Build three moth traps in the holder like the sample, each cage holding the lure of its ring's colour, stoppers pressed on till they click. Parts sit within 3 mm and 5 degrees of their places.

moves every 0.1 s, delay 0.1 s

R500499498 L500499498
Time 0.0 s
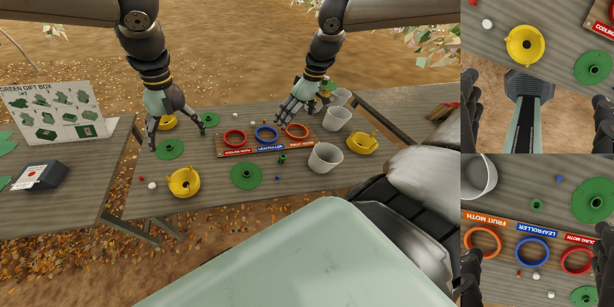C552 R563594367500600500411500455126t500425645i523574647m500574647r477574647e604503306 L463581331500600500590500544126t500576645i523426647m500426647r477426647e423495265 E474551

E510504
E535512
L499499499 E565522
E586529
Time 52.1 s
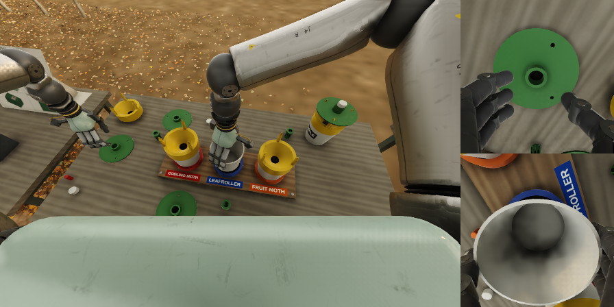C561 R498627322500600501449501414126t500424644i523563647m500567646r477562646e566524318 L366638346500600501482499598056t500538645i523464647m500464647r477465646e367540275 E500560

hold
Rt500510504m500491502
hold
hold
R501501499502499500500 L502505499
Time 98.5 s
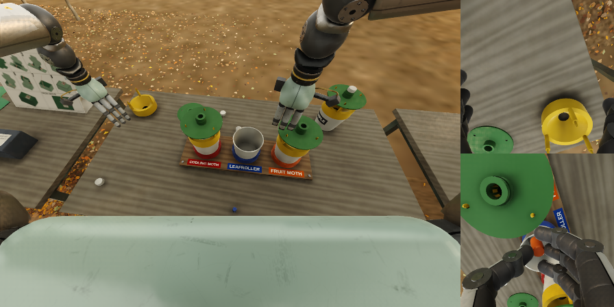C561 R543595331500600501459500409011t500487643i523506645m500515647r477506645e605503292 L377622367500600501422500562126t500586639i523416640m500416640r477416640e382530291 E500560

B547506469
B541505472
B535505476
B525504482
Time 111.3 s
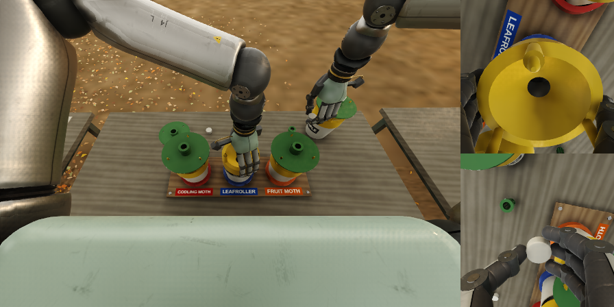C561 R573603345499600501528501404024t500480645i523514645m500522647r477516645e618512288 L511620313501600500466501594126t500579644i523436647m500432647r477436647e442520316 E500560

hold
R498498499 L498499500
R497498499 L497499500
hold
hold
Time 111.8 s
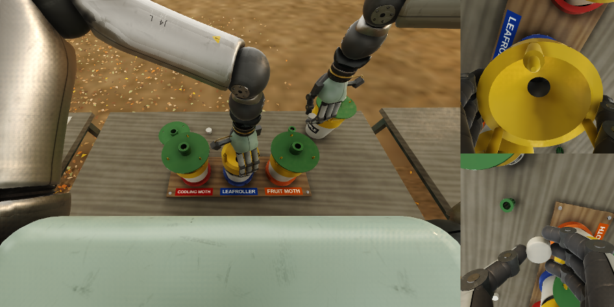C561 R572603345499600501528501404024t500480645i523514645m500522647r477516645e617512288 L510620313501600500466501594126t500579644i523436647m500432647r477436647e441520316 E500560

hold
L499500498501500500500
L499502497503500501500
R499499499 L499503496503500501500
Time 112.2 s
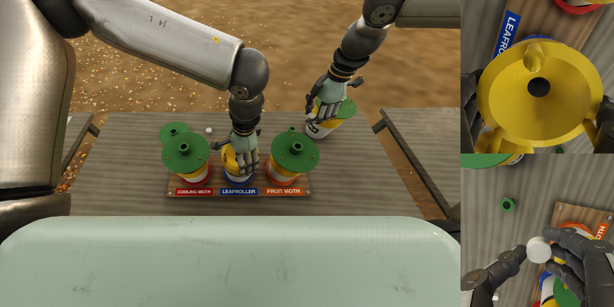C561 R572603345499600501528501404024t500480645i523514645m500522647r477516645e617512288 L510620313500600501466499594126t500579644i523436647m500432647r477436647e441520316 E500560

L499503497502500500500
L499503499
L499503499
L499503499
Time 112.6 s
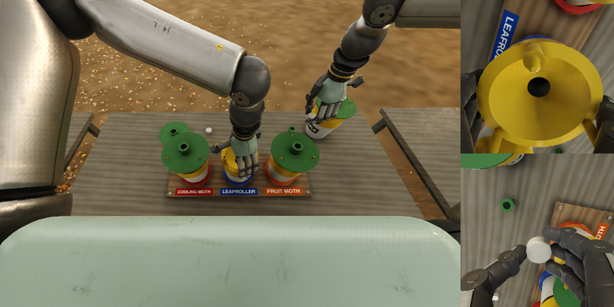C561 R572603345499600501528501404024t500480645i523514645m500522647r477516645e617512288 L510622312500600503466497594126t500579644i523436647m500432647r477436647e443520317 E500560

L499503499
L499504499
L499504499
L499503499
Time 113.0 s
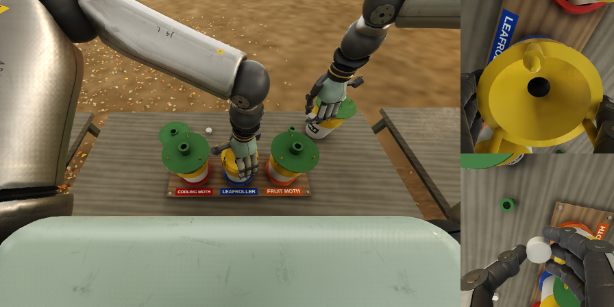C561 R572603345499600501528501404024t500480645i523514645m500522647r477516645e617512288 L510624312500600503466497594126t500579644i523436647m500432647r477436647e443522317 E500560

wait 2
Lt500494502i500504501m500505501r500503500
L499500499t500499500i500501500m500501500r500501500
Lt500501500i500499500m500499500r500499500
L499499499t500501500
Li500499500m500499500r500499500
L499498498t500500499i500499500m500499500r500499500
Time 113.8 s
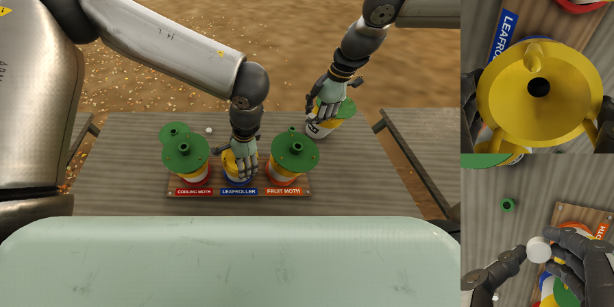C561 R572603345499600501528501404024t500480645i523514645m500522647r477516645e617512288 L510624312500600503466497594126t500581643i523435647m500431647r477435647e443522317 E500560

L499493498t500504497i500496500m500496500r500496500
L499485499t500507495i500489499m500491497r500489498
L499474499i500486496m500490496r500486496
R499498498 L499464499t500503498
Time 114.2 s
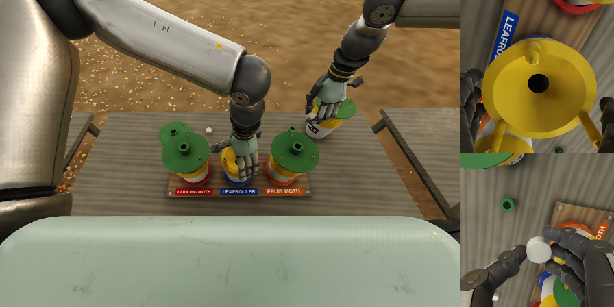C561 R572603345499600501528501404024t500480645i523514645m500522647r477516645e617512288 L510620312500600503466497594126t500584640i523427646m500425645r477428646e443520317 E500560

R497493496 L496454501t500499500e490465483
R495487492 L491451504t500488506i500501501m500500501r500500501e486458477
R490484483 L479457512t500483506i500506503m500505503r500505503e476469479
R484484474499500500500 L467468520499499500500t500485505i500509503m500509503r500509503e466484486
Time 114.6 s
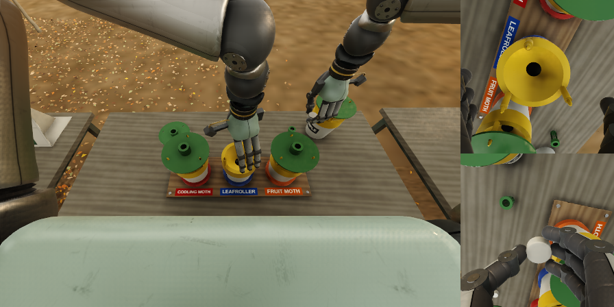C561 R571600343499600501528501404024t500480645i523514645m500522647r477516645e617511287 L508601314500600504466497594126t500581641i523421644m500420643r477420644e438506310 E500560

R478484467 L458481528t500493502i500511502m500511502r500511502e463495490
R473485462499500500500 L455492531t500501501i500510501m500511501r500511501e465499491
R473489459e499491492 L455501530i500509501m500509501r500510501e471495488
R475492458499500500500e495484490 L455503530500500500500t500500501i500509500m500509500r500510500e474496488
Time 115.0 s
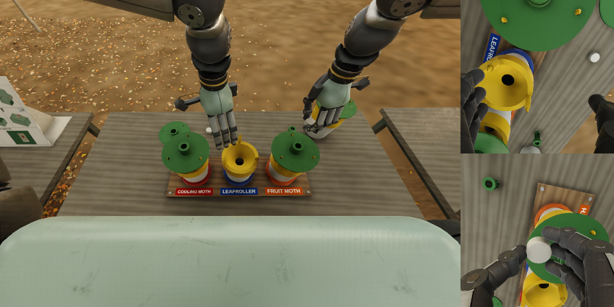C561 R562593328499600500528500404024t500480645i523514645m500522647r477516645e619508282 L490594326500600502465498594122t500572645i523434646m500433646r477434647e423502304 E500560

R480500465e494487494 L456506529t500494500i500511500m500510500r500510500e475503493
R485507474498500501500e496496501 L455509529t500491500i500512500m500511500r500511500
R491510487 L455511530t500489500i500511500m500511500r500511500
R497510495 L456513531500500501500t500489500i500511500m500512500r500512500
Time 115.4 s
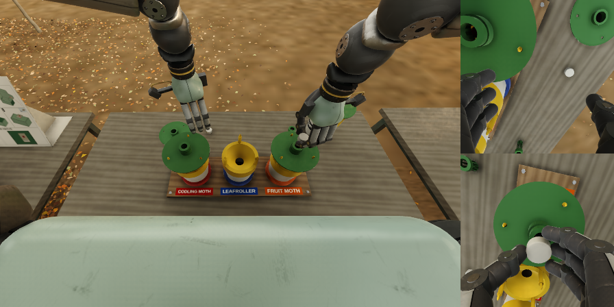C561 R554595315499600499528499404024t500480645i523514645m500522647r477516645e618503280 L471597340501600502465498594104t500567645i523446647m500445647r477446647e411503300 E500560

R500506498 L458515529t500489500i500511500m500512500r500511500
L458517527500500500500t500490500i500512500m500512500r500511500
L459521526t500490499i500505500m500505500r500505500
R499499499 L461525526t500489500i500505500m500505500r500505500
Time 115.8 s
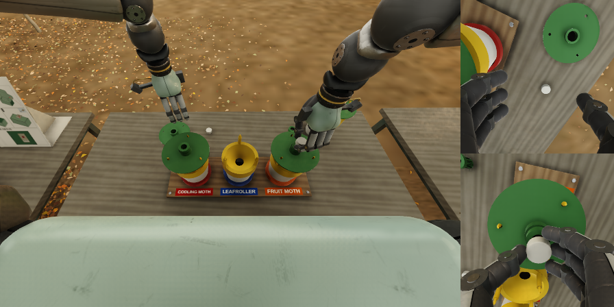C561 R554597314498600498528499404024t500480645i523514645m500522647r477516645e618505281 L452605353501600501465499594079t500556645i523459647m500459647r477459647e403509300 E500560

L463530525t500488500i500504500m500504500r500504500
L466534522500500501500t500488500m500504500e494529511
L472540518t500494500i500501500m500501500r500501500e492538513
L479542513t500498500i500503500m500503500r500503500e494537512
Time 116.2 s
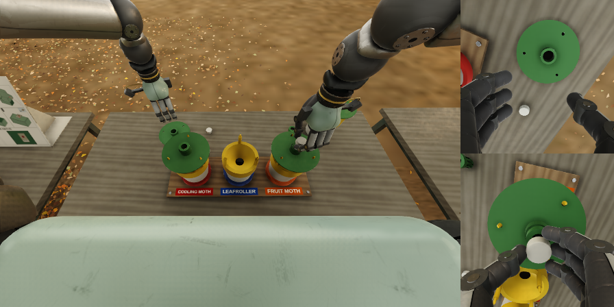C561 R554597314498600498528499404024t500480645i523514645m500522647r477516645e618504281 L437619364500600500466500594063t500543645i523463647m500463647r477463647e400518303 E500560

L486539507t500499500i500501500m500501500r500501500e496534510
L492532503t500496500e499527508
L497522501t500497500i500501500m500501500r500501500
L499514500500500500500t500494499i500503499m500503499r500503499
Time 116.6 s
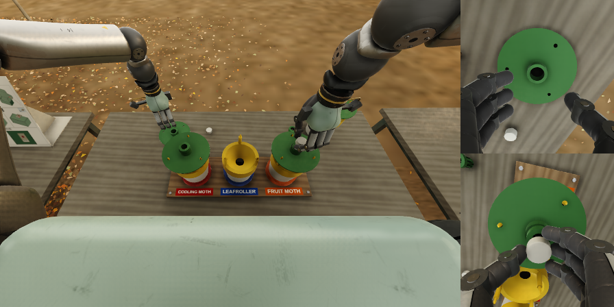C561 R554597314498600498528499404024t500480645i523514645m500522647r477516645e618504280 L431635367500600500465500594060t500541645i523464647m500464647r477464647e397532307 E500560

L500506499t500498500i500499500m500501500r500500499
Lt500498500i500499500m500499500r500499500
hold
hold
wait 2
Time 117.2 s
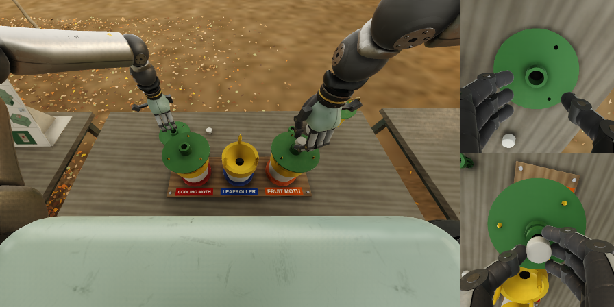C561 R554597314498600498528499404024t500480645i523514645m500522647r477516645e618504281 L431638367500600500466500594056t500538645i523464646m500464646r477464647e397535308 E500560

L501499498
R501500499
hold
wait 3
R499501499
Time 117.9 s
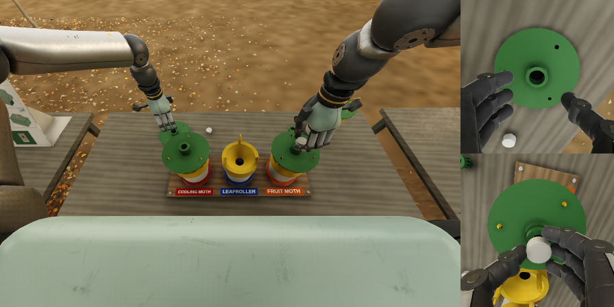C561 R554597314498600498528499404024t500480645i523514645m500522647r477516645e618505280 L431638367500600500465500594056t500538645i523464646m500464646r477464647e397535308 E500560

R499503499499500500500
R500504499
R500504499
R500503499
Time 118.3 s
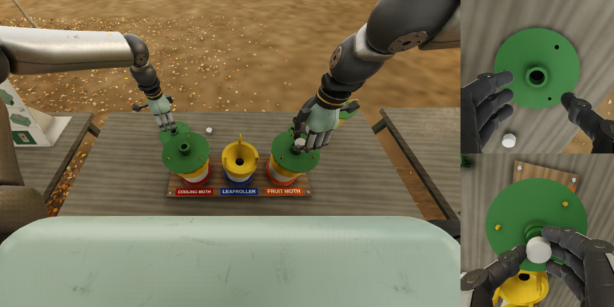C561 R554599314499600497528498404024t500480645i523514645m500522647r477516645e618505281 L431638367500600500465500594056t500538645i523464646m500464646r477464647e397535308 E500560

R500503498
R500504498
R501503499
R502501501
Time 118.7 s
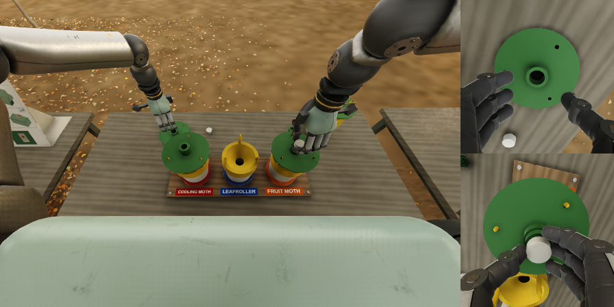C561 R554601314498600497528498404024t500480645i523514645m500522647r477516645e618506282 L431638367500600500466500594056t500538645i523464646m500464646r477464647e397535308 E500560

R502501501
R501502499
R500503499
R500504499
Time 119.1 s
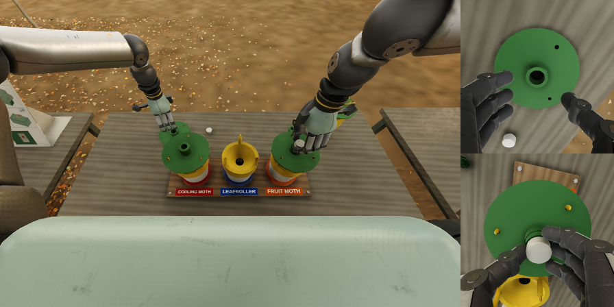C561 R555601315498600497528498404024t500480645i523514645m500522647r477516645e618507282 L431638367500600500466500594056t500538645i523464646m500464646r477464647e397535308 E500560

R500505499
R500506499
R500506499
R501507499t500507498i500499500m500490498r500499500
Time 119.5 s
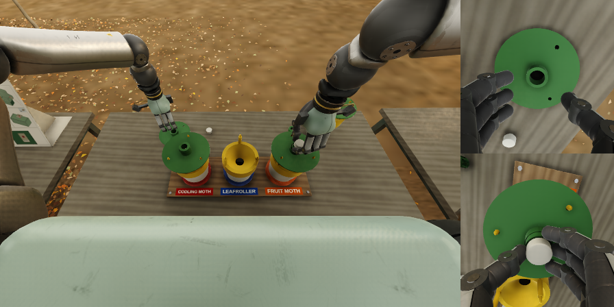C561 R555602315498600497528498404024t500480645i523514645m500522646r477516645e618507283 L431638367500600500466500594056t500538645i523464646m500464646r477464647e397535308 E500560

hold
R501507498i500500501m500492500r500500501
Rt500505499i500502501m500493500r500502501
L501499500
hold
R501504498t500502499i500500499m500496500r500500499
R501500498t500501500i500499500m500499500r500499500
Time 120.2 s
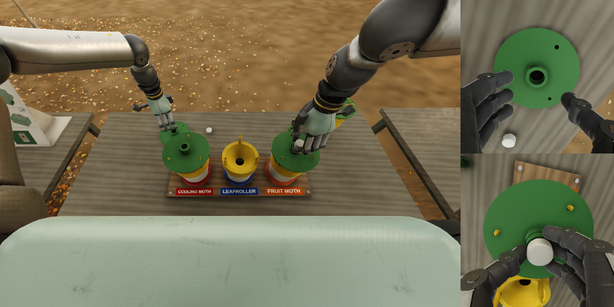C561 R555602315498600497528498404025t500481644i523515646m500523647r477516646e619507284 L431638368500600500466500594056t500538645i523464646m500464646r477464647e398535308 E500560

R501499498t500499500i500499500m500501500r500499500
R500499498i500501500r500501500
Rt500499500i500502500m500501500r500502500
Rt500499500m500501500
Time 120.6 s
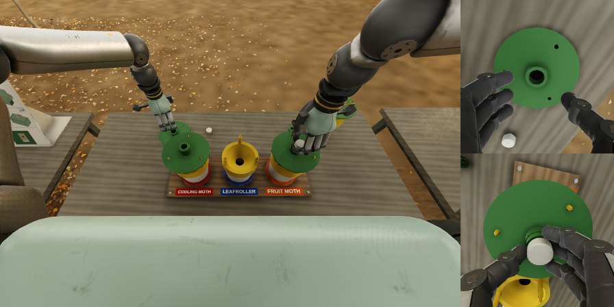C561 R555602315498600497528498404027t500480645i523515646m500525647r477516646e618507283 L431638367500600500466500594056t500538645i523464646m500464646r477464647e398535308 E500560

R500496498501500500500t500494500i500506501m500505500r500506501
R501488498502500499500t500491500i500510501m500507500r500509501
R501484497502500499500m500505500
R500486497502500499500t500496500m500501499e498491494
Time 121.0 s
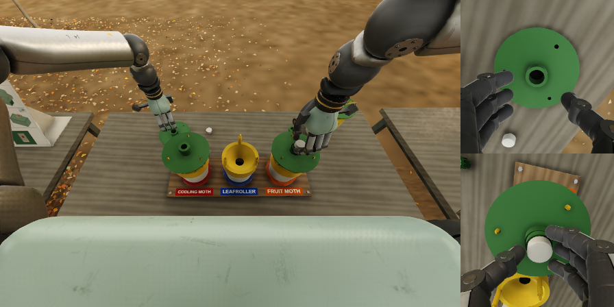C561 R555600314499600499528499404036t500476645i523520646m500529647r477521646e619506281 L431638367500600500465500594056t500538645i523464646m500464646r477464647e397535308 E500560

R500490498t500505500i500495500m500494500r500495500e497493496
R500495498t500505500i500494500m500495500r500495500
R500498499m500495500r500495500
Rt500505500i500494500m500495500r500495500
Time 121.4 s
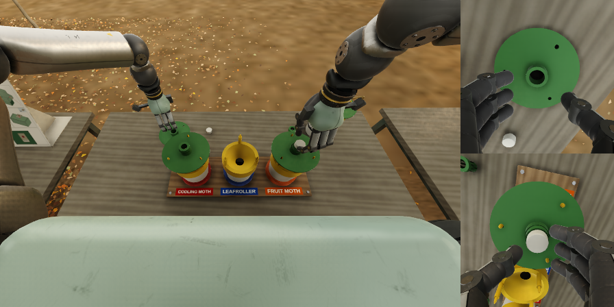C561 R555595314500600500528500404035t500475645i523522647m500527647r477522647e618504279 L431637367500600500465500594056t500538645i523464646m500464646r477464647e398535308 E500560

Rt500505500i500494500m500495500r500495500
Ri500494500m500495500r500495500
Rt500505500i500494500m500495500r500495500
Rt500505500i500494500m500495500r500495500
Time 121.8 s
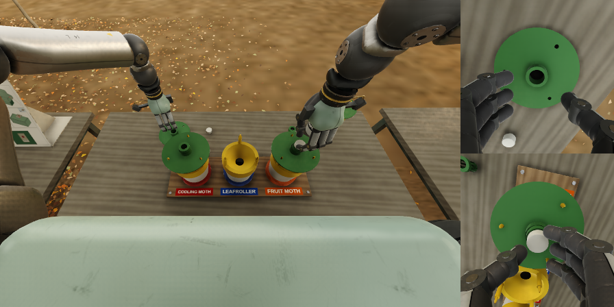C561 R555595314500600500528500404024t500480645i523515647m500522647r477517647e618503279 L431637367500600500466500594056t500538645i523464646m500464646r477464647e397535308 E500560

Ri500494500m500495500r500495500
Rt500505500i500494500m500495500r500495500
Rt500505500i500494500m500495500r500495500
Rm500495500r500495500
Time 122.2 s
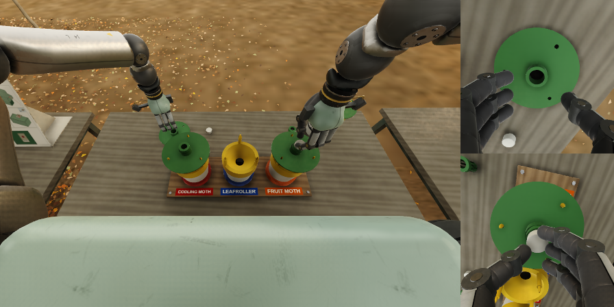C561 R555595314500600500528500404014t500484645i523509647m500516647r477511647e618504279 L431637367500600500466500594056t500538645i523464646m500464646r477464647e397535308 E500560

Rt500505500m500495500r500495500
Rt500505500m500495500r500496500
R500501499m500495500r500497500
R499505499t500505500m500494500
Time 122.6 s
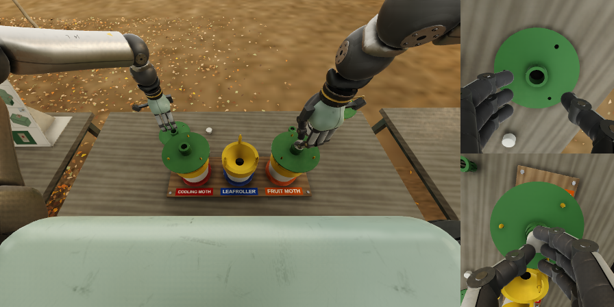C561 R555595314500600500528500404003t500489645i523505647m500511647r477506647e618504279 L431637367500600500465500594056t500538645i523464646m500464646r477464647e397535308 E500560

R499507498t500501500m500499500
R500507498t500503499i500498499m500498499r500498499
R500507499t500507497i500496498m500496498r500496498
R500509498t500509496i500495498m500495498r500495498
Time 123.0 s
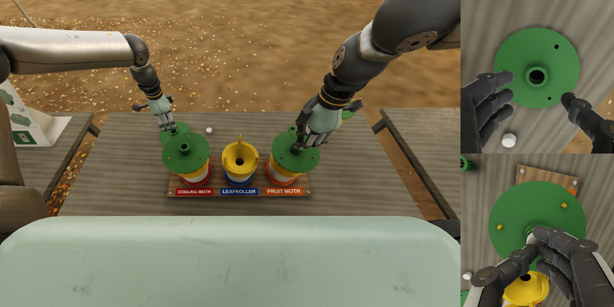C561 R555597314500600501528501404000t500492645i523504647m500508647r477504647e618504280 L431638367500600500465500594056t500538645i523464646m500464646r477464647e398535308 E500560

R500511498i500496498
R501513498
R501514498
hold
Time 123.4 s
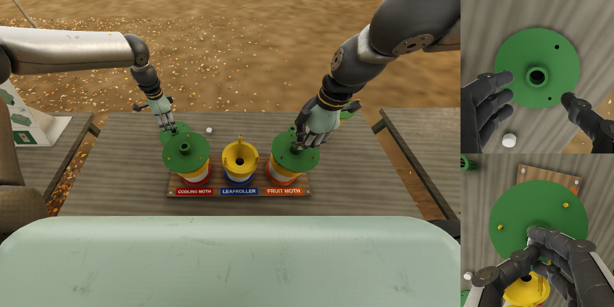C561 R555598315500600501528501404000t500495643i523499645m500509645r477499645e618505282 L431638368500600500466500594056t500538645i523464646m500464646r477464647e398535309 E500560

R501512497499500500500
R501508497
R501504497
R501500497
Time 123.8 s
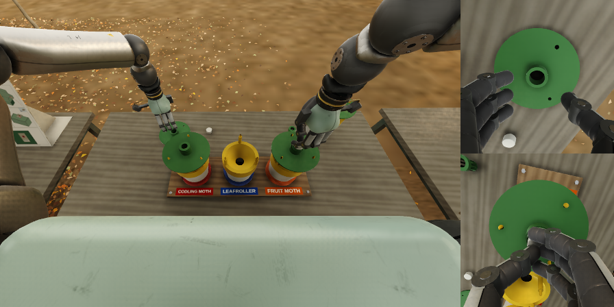C561 R555598315500600501528501404000t500495643i523499644m500509645r477499645e618505281 L431638368500600500466500594056t500538645i523464646m500464646r477464647e398535309 E500560

R501496498
R501492498
R500492498
hold
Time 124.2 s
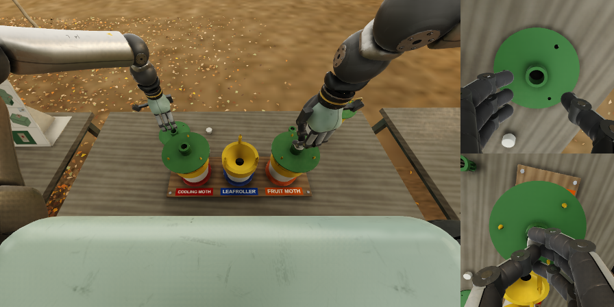C561 R555596314500600500528500404000t500496643i523499644m500509647r477499645e618504280 L431637367500600500465500594056t500538645i523464646m500464646r477464647e397535308 E500560

hold
hold
R500495499
R500490499e498494496
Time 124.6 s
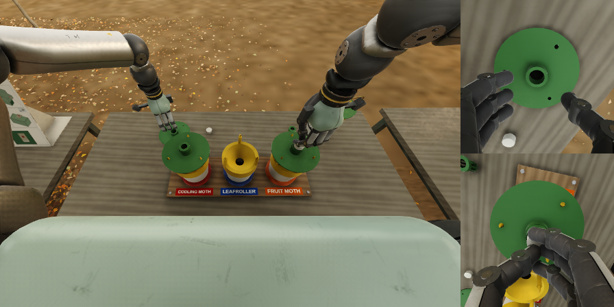C561 R555595314500600500528500404000t500496643i523499644m500509647r477499645e619504280 L431637367500600500465500594056t500538645i523464646m500464646r477464647e397535308 E500560

R500488499t500498499i500507501m500500499r500507501e498493495
R500489499t500483501i500521502m500513500r500521502
R500492500t500474502i500524502m500517500r500524502
Rt500476501i500523501m500519500r500523501
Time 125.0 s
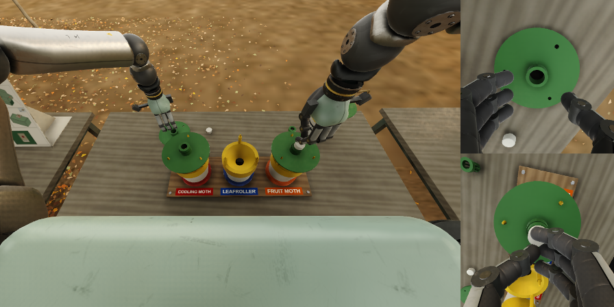C561 R555591314500600501528501404001t500492643i523506645m500511646r477505646e618502277 L431637367500600500466500594056t500538645i523464646m500464646r477464647e397535308 E500560

R500502500i500516500r500516500
R500507500t500492500i500509500
R500509499
R500508499
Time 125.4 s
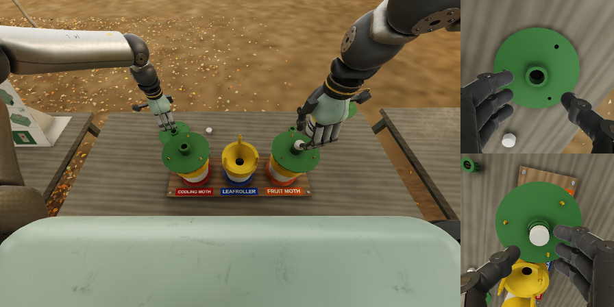C561 R555591314500600500528500404041t500470645i523528646m500529646r477528647e618502278 L431637367500600500466500594056t500538645i523464646m500464646r477464647e397535308 E500560

R500504499
R500501498
hold
hold
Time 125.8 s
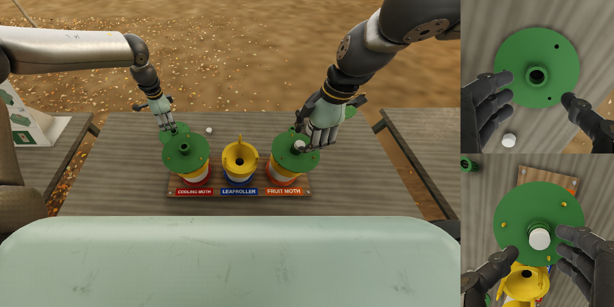C561 R555594314500600500528500404043t500469645i523530646m500530646r477530646e618503279 L431637367500600500466500594056t500538645i523464646m500464646r477464647e397535308 E500560

R500503499
R500507499
R500510498
R500510498t500502500i500499500m500499500r500499500
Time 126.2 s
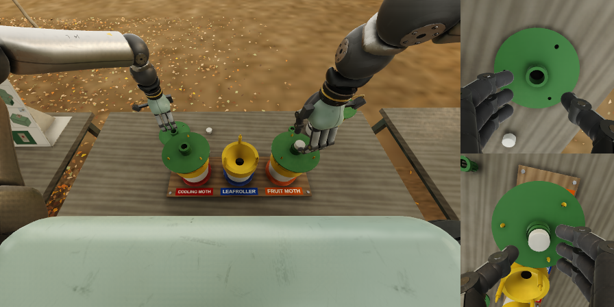C561 R555595314500600500528500404043t500469645i523530646m500530646r477530646e618504280 L431637367500600500465500594056t500538645i523464646m500464646r477464647e397535308 E500560

R500509499t500505500i500495500m500495500r500495500
R500509499t500509500i500492500m500492500r500492500
R500507499t500511500i500489500m500489500r500489500
R500505499t500512500i500489500m500489500r500488500
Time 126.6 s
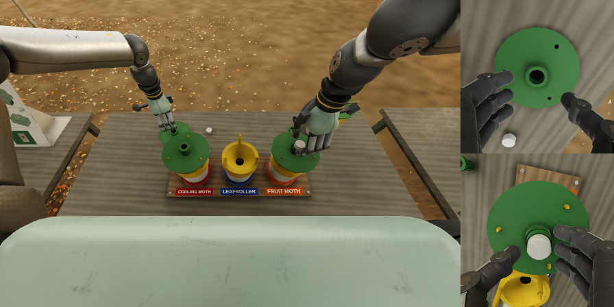C561 R555600314500600500528500404036t500472645i523526646m500526646r477526646e618506282 L431637367500600500466500594056t500538645i523464646m500464646r477464647e397535308 E500560

Rt500503500i500499500m500499500r500499500
Rt500502499i500501500m500500499r500501500
Rt500505497i500501499m500497498r500501499
Rt500508497i500498499m500495499r500498499
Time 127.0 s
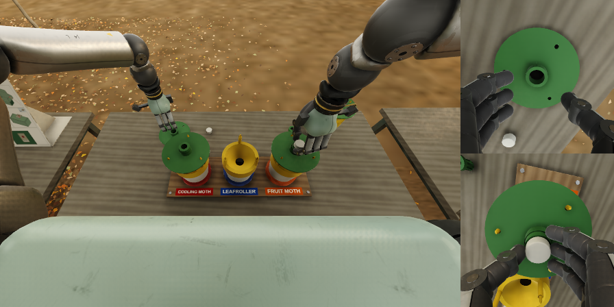C561 R555601314500600501528501404026t500478645i523520646m500522647r477520647e618506282 L431637367500600500466500594056t500538645i523464646m500464646r477464647e398535308 E500560

Rt500507497m500495499
Rt500507497i500497499m500492498r500497499
Rt500507498
L500500499
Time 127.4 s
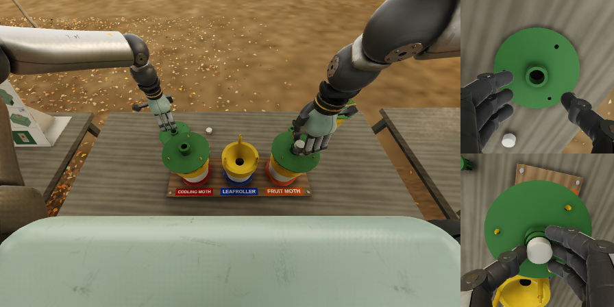C561 R555601314500600500528500404024t500481644i523518645m500523647r477518646e618506282 L431637367500600500465500594056t500538645i523464646m500464646r477464647e397535308 E500560

R501500500t500506499i500499500m500491498 L500505499
R501500501 L500511499
Ri500499500r500499500 L500516499
Rt500505498m500493498 L501518500
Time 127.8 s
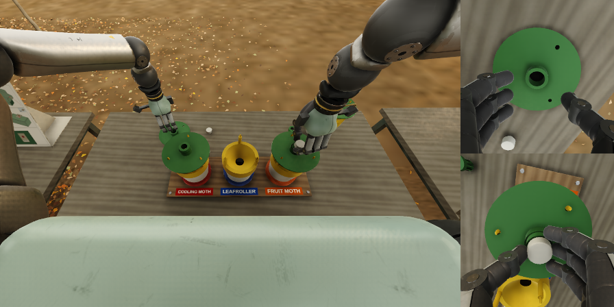C561 R555601315500600500528500404024t500481644i523516645m500523647r477517645e618506282 L431640367500600500465500594056t500538645i523464646m500464646r477464647e398536309 E500560

R500499499t500502499m500497499 L501519500
Rt500499500i500501500m500501500r500501500 L500519499t500498500i500502500m500502500r500502500e500519503
R500499499i500502500r500502500 L500519499t500495500i500505500m500505500r500505500
Rt500499500 L500517499t500491500i500508500m500508500r500509500
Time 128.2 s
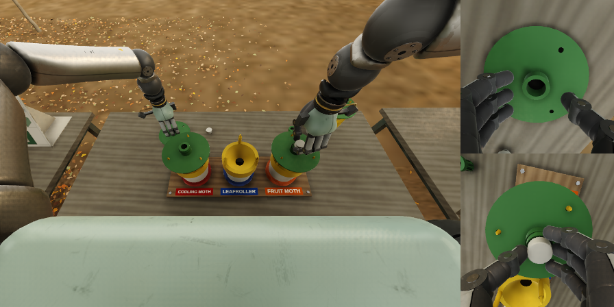C561 R555601315500600500528500404026t500481644i523516645m500524647r477516645e618506282 L431649368500600500465500594056t500537645i523464646m500464646r477464647e398542310 E500560

Rt500499500i500502500m500501500r500502500 L500512499t500489500i500511500m500511500r500511500
R500498499t500496500i500504500m500503500r500504500 L500507499t500488500i500512500m500512500r500512500
R500493499t500491500i500508501m500507500r500508501 Lt500487500i500512500m500512500r500512500
R501486500t500491500i500509501r500509501e499493494 Lt500498499i500499500m500501500r500501500
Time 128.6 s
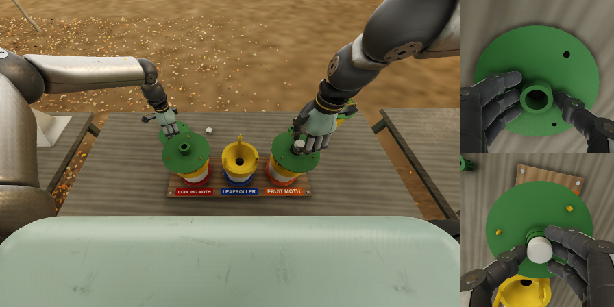C561 R555601315500600500528500404029t500479644i523518645m500526647r477519645e618506282 L431654368500600500465500594036t500528645i523475647m500474647r477475647e399546311 E500560

R503479506500504500500i500508501m500503500r500507501e498491492 L500501498t500496498i500498499m500502499r500499499
R506476514500508500500t500498500i500503501m500498500r500503501e498492494 Lt500492497i500499499m500504498r500499499
R511483527500511500500t500496501i500505501m500501500r500504501e496496502 Lt500491497r500501499
R516494539500514500500t500494500i500507500m500505499r500507500e493501510 L500500499t500490497i500504499m500507498r500503499
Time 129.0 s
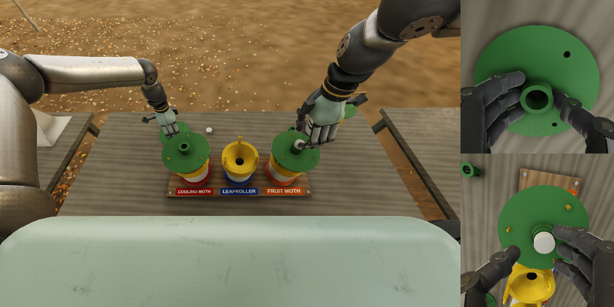C561 R556593318500600501522501402042t500471645i523527646m500530647r477527646e618503279 L431654368500600500465500594035t500526645i523477646m500474647r477478646e399546311 E500560

R519504545500516500500t500494500m500504500e492505516 L500496499m500508499
R519509545500516500500i500504500e490507519 L500490499t500492498i500502500
R518513542501516500500r500502500e489509520 L501480499501497500500i500501500m500510498
R518517540501516499500e489511521 L502470498501494500500i500501500m500511497r500501500
